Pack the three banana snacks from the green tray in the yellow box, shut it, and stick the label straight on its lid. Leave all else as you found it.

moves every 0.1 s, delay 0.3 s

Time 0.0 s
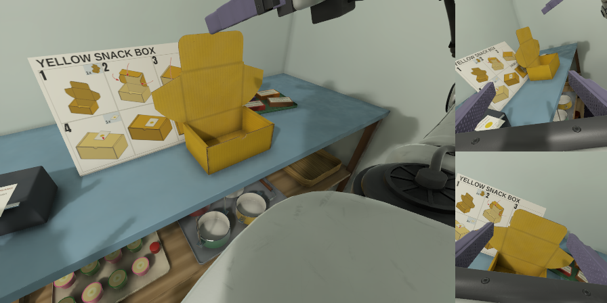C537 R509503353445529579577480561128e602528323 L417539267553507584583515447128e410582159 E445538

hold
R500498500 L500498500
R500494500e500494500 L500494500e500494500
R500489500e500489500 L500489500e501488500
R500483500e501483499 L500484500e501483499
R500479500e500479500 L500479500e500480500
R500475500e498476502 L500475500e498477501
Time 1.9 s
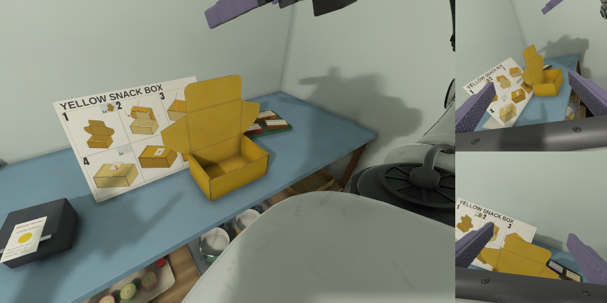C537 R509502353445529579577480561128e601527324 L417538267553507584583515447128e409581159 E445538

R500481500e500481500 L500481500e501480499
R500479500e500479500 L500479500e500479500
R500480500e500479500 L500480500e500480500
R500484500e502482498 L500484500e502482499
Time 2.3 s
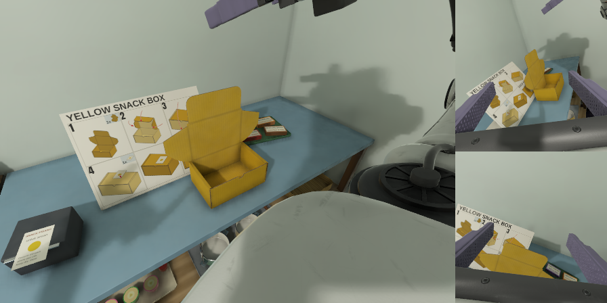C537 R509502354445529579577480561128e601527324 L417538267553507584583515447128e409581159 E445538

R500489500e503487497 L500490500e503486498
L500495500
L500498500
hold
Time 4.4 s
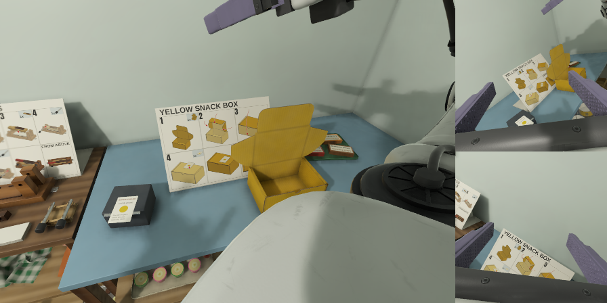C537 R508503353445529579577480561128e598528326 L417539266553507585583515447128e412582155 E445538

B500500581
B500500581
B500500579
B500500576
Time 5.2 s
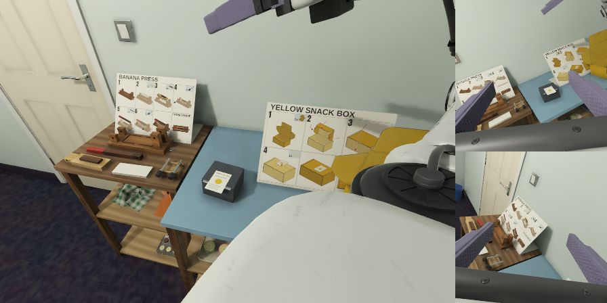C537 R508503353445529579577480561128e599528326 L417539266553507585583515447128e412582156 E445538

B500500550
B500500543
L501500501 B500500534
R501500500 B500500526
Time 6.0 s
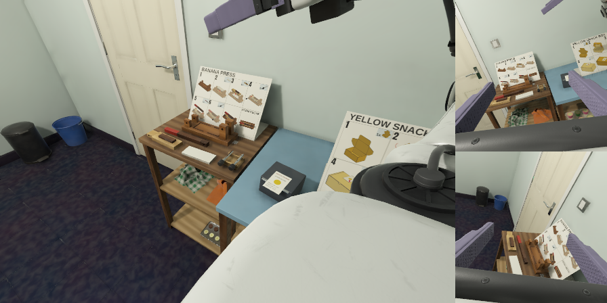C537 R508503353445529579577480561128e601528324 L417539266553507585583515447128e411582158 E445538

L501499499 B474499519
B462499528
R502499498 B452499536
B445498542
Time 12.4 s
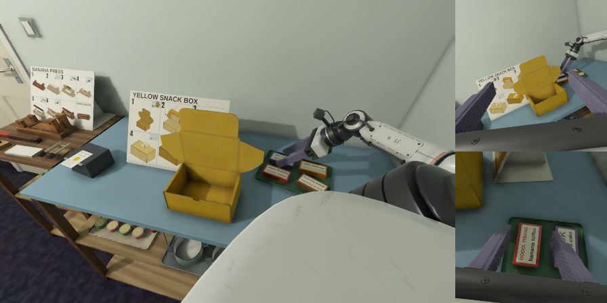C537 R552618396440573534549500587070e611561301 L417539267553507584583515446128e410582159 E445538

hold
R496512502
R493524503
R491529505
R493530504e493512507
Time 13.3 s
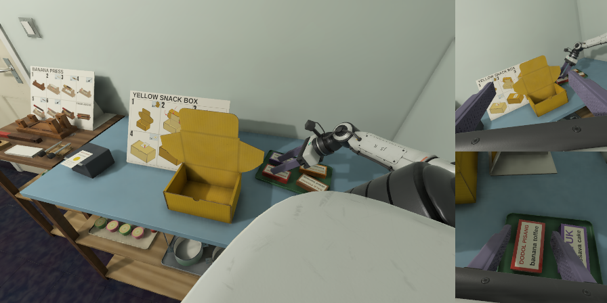C537 R548631398440573534549500587070e607566305 L417539267553507584583515446128e410582159 E445538

hold
R500500500500500500460
R500500500500500500460
R500500500500500500460
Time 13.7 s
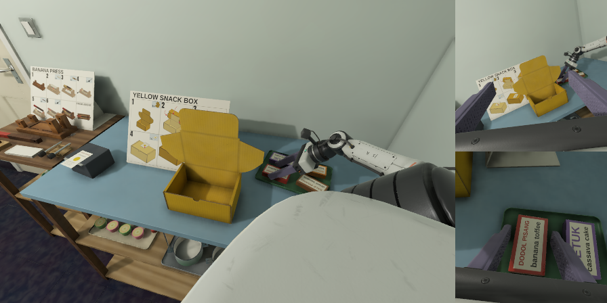C537 R547635398441573534549500587070e606567305 L417539267553507584583515446128e410582159 E445538

hold
R500500500500500500460
R500500500500500500490
R500500500500500500490
R500500500500500500490
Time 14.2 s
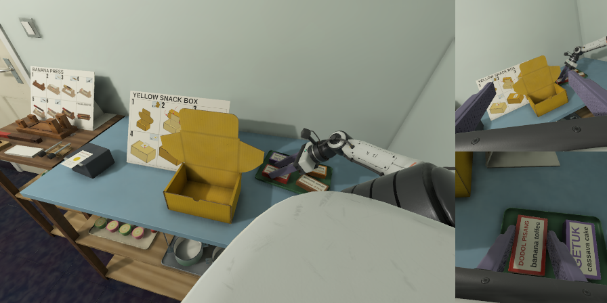C537 R547635398441573534549500587055e606567305 L417539267553507584583515446128e410582159 E445538

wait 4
R501488500
R501474500
R503460498499499500500e507485498
R505452495497496500500e506484501
R506454488492488499500e501481512
R504458479488482499500e496480522
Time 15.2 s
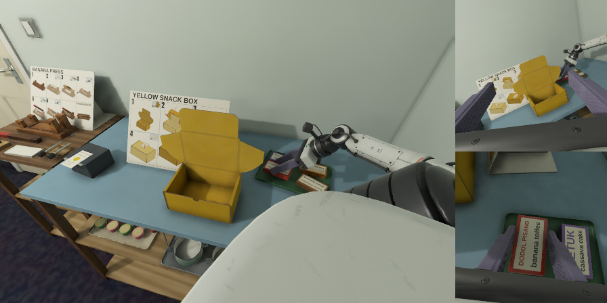C537 R548625398441573533549500587055e609563304 L417539267553507584583515446128e410582159 E445538

R500461466486481500500e497483516
R497463454487484500500e502487503
R491469448490489500500e507493489
R484477446492494501500e510498479
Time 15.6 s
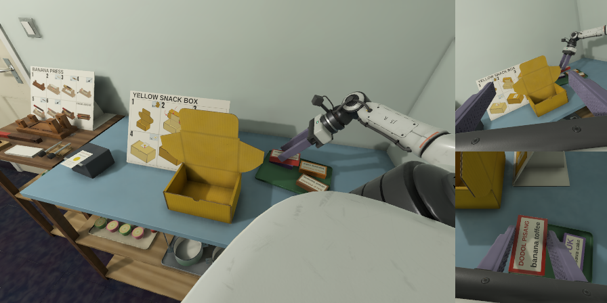C537 R550606389437577508529514595055e609555310 L417539267553507584583515446128e410582159 E445538

R476485447e510502474
R469489450497500501500e509504472
R462492455499502501500e506504477
R456494462500503502500e505503482
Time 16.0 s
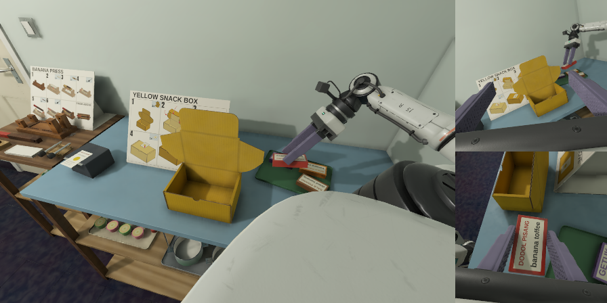C537 R543595366437577494520524595055e613553301 L417539267553507584583515446128e410582159 E445538

R449496471502504502500e502501494
R445497480503504502500e499498508
R442498491505504502500e494495524
R441499501507504502500e488493537
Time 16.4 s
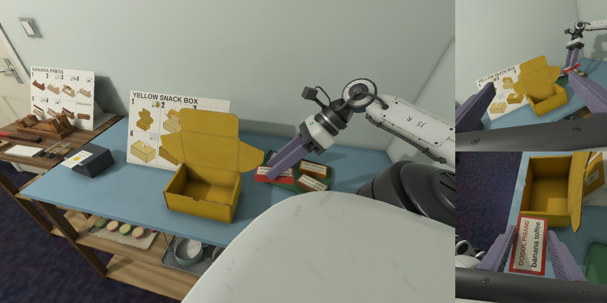C537 R525593350436577498524523594055e615554294 L417539267553507584583515446128e410582159 E445538

R441501511508502502500e481490548
R443503520509501502500e475486553
R447508527510499502500e469484552
R451513531510498501500e466484548
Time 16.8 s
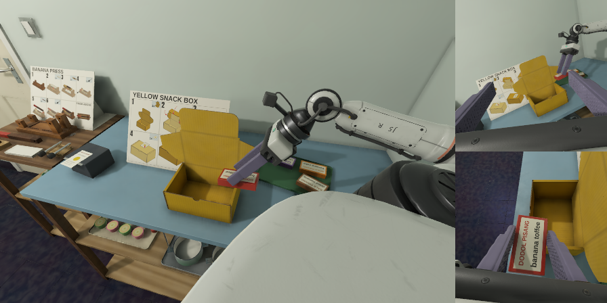C537 R500593350436576508528515595055e610550310 L417539267553507584583515446128e410582159 E445538

R459523532508498501500e464486541
R467531530505498501500
R480532520503499501500
R492527510
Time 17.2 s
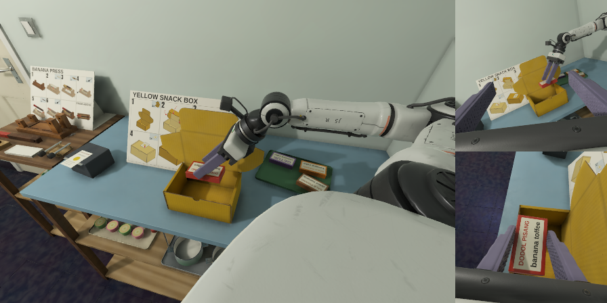C537 R479599362435574515526503597055e595543331 L417539267553507584583515446128e410582159 E445538

R499515504
hold
R500501501
hold
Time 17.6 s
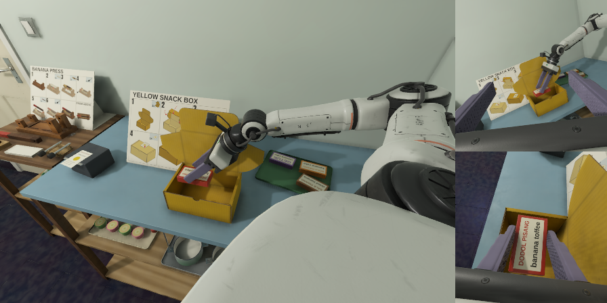C537 R473610367434573517525501597055e588541337 L417539267553507584583515446128e410582159 E445538

R500502500
R499510500
R498521500
R497531501
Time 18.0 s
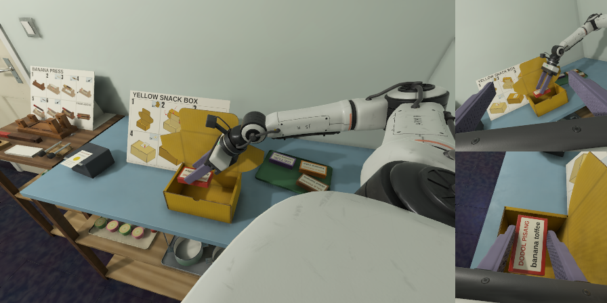C537 R473610368434573517525500597055e588541337 L417539267553507584583515446128e410582159 E445538

R496537503
R496537503
R497534502
R499526500
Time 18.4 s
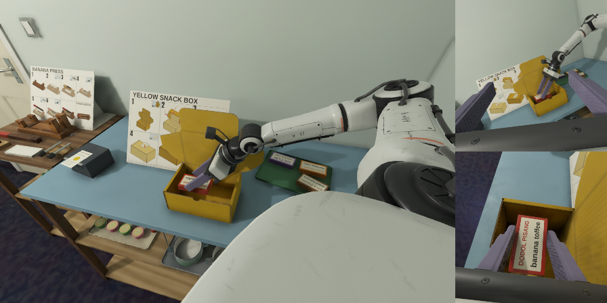C537 R472623368434573517525500597055e582540341 L417539267553507584583515446128e410582159 E445538

R500518499500501500512
R500508500
R500502500
hold
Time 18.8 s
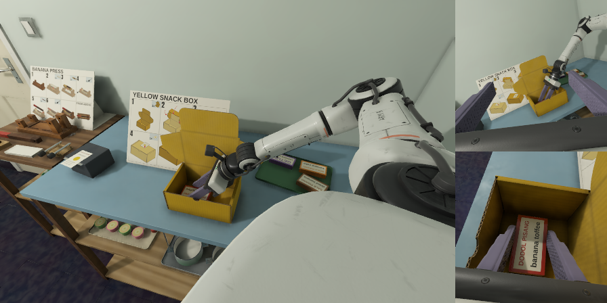C537 R471635369434573517525501597055e575541345 L417539267553507584583515446128e410582159 E445538

hold
hold
R501487500
R503472499
R505459496
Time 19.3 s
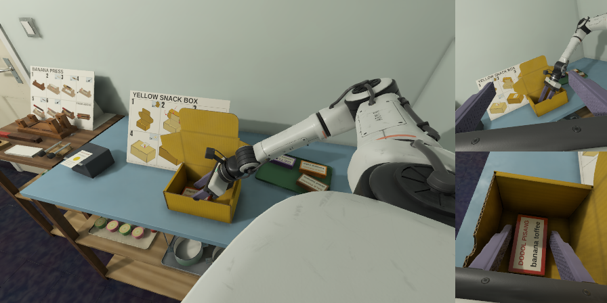C537 R471635369434573517526501597067e575541345 L417539267553507584583515446128e410582159 E445538

R509454492501500500503
R519462479502501504500
R530475467503504509500
R539484466504506511500
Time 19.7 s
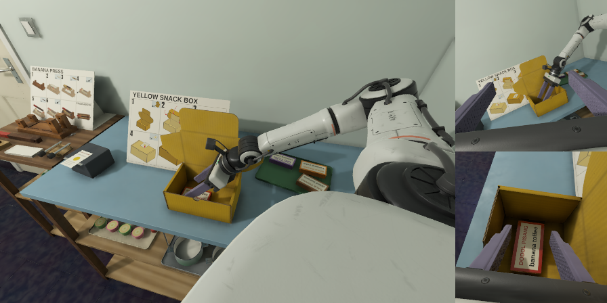C537 R473622368434573518526500597067e585540339 L417539267553507584583515446128e410582159 E445538

R545489471503507511500
R551495481501508508500
R555499490499508505500
R557502500498508503500
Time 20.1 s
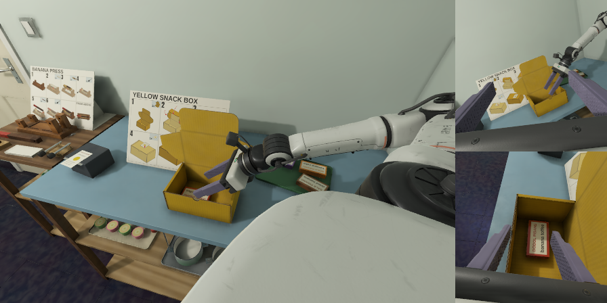C537 R487611355427563526533499595070e607542316 L417539267553507584583515446128e410582159 E445538

R558505509498508501500
R557507515498508499500e492448496
R556508519497507499500e488458505
R555508523497507498500e486468510
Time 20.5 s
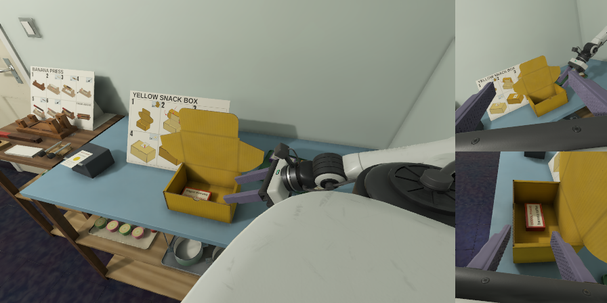C537 R511611352427558535544502590070e614525299 L417539267553507584583515446128e410582159 E445538

R554509525497507497500e486476513
R552509527497507497500e487484515
R553508527497507496500e489489514
R553507527497507495500e490493514
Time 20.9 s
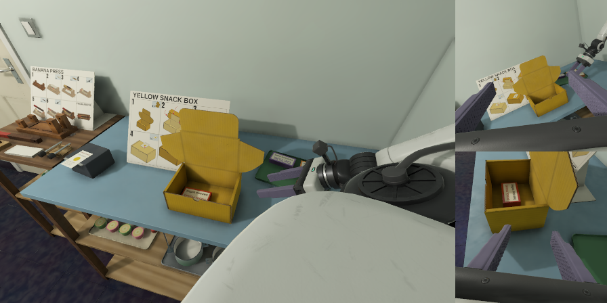C537 R536614361432562540554505584070e608509303 L417539267553507584583515446128e410582159 E445538

R553506527498506495500e491496514
R553504525498506495500e492498512
R552503521499506494500
R543501513501505495500
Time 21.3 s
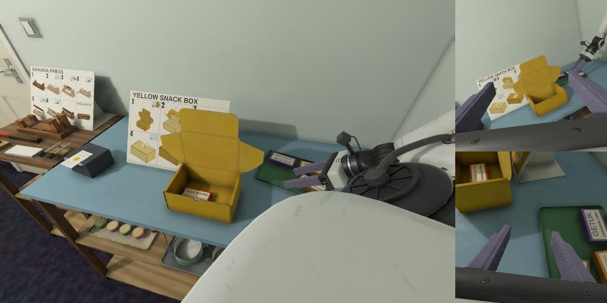C537 R559617373440567543562505578070e603506309 L417539267553507584583515446128e410582159 E445538

R530499505501503497500
R516499501501501498500
hold
hold
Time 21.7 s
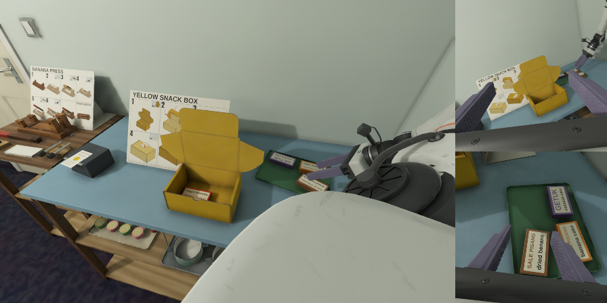C537 R579618380448572546568502574070e601505312 L417539267553507584583515446128e410582159 E445538

hold
hold
R500500501
hold
R499500501
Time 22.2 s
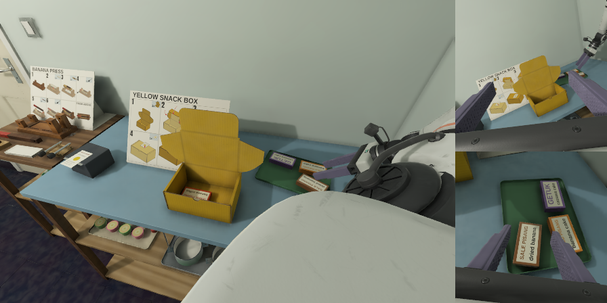C537 R582618380449572547568500573070e602505312 L417539267553507584583515446128e410582159 E445538

R499500500
hold
hold
R497512503
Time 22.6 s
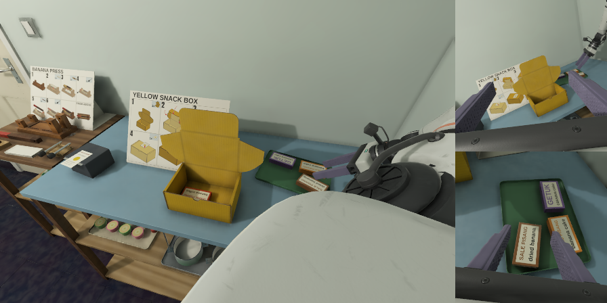C537 R581618380449572547568500573070e602505312 L417539267553507584583515446128e410582159 E445538

R493523506
R491530507e505525510
R493530506
R495526504
R497521503
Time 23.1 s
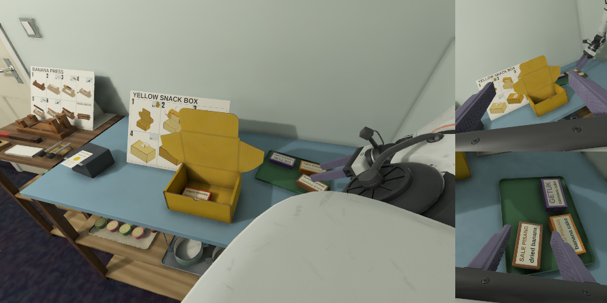C537 R580624382449572547568500574070e603512315 L417539267553507584583515446128e410582159 E445538

R499512501
R500504500
hold
R500500500500500500460
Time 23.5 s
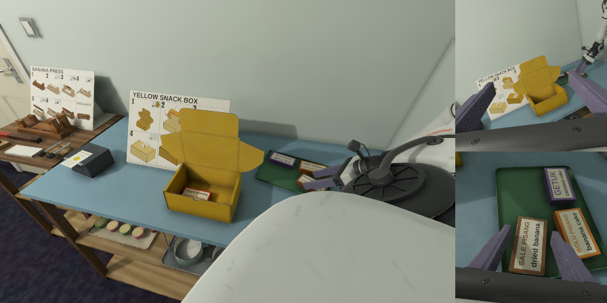C537 R577635384449572547568501574070e603520319 L417539267553507584583515446128e410582159 E445538

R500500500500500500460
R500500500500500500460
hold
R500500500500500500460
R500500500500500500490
